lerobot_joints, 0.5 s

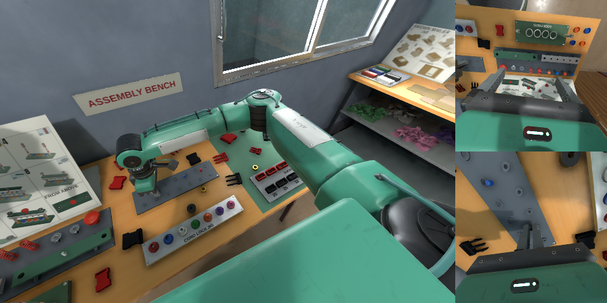R joints 82 10 -96 97 82 -84 8, 505 64 32, 0 -1 -100, -98 19 0, 7. L joints 101 82 -73 127 -71 111 -132, 386 401 286, -1 0 -100, 0 100 0, 110. Torso joints 559. Base. Camera 127 -31 569, 61 -29 -74, -42 -91 0
{"right_j1.pos": 82.5, "right_j2.pos": 10.4, "right_j3.pos": -95.8, "right_j4.pos": 96.6, "right_j5.pos": 81.7, "right_j6.pos": -84.0, "right_j7.pos": 8.0, "right_grip.pos": 6, "left_j1.pos": 101.2, "left_j2.pos": 82.2, "left_j3.pos": -73.5, "left_j4.pos": 126.8, "left_j5.pos": -71.1, "left_j6.pos": 110.9, "left_j7.pos": -131.7, "left_grip.pos": 100, "t1.pos": 559.2, "forward.pos": 0.0, "left.pos": 0.0, "turn_left.pos": 0.0}

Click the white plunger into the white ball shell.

{"right_j1.pos": 85.1, "right_j2.pos": 13.2, "right_j3.pos": -94.4, "right_j4.pos": 107.9, "right_j5.pos": 83.9, "right_j6.pos": -86.3, "right_j7.pos": 10.2, "right_grip.pos": 0, "left_j1.pos": 101.1, "left_j2.pos": 82.3, "left_j3.pos": -73.5, "left_j4.pos": 126.9, "left_j5.pos": -71.2, "left_j6.pos": 110.8, "left_j7.pos": -131.7, "left_grip.pos": 100, "t1.pos": 559.9, "forward.pos": 0.0, "left.pos": 0.0, "turn_left.pos": 0.0}
